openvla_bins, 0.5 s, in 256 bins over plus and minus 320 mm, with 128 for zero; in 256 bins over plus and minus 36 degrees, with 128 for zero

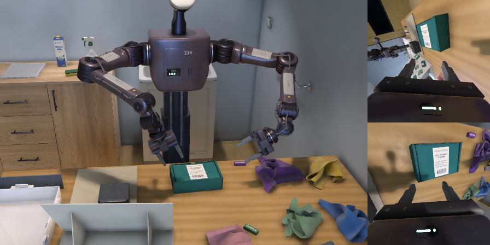R -47 154 1604, 41 77 49, 90 -43 -7, 70. L 258 131 1646, -86 51 6, 51 84 18, 69. Base. Camera 1067, 1 -88 -48

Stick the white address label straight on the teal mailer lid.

120 126 125 128 128 128 162 128 128 128 128 128 128 161 128 128 128
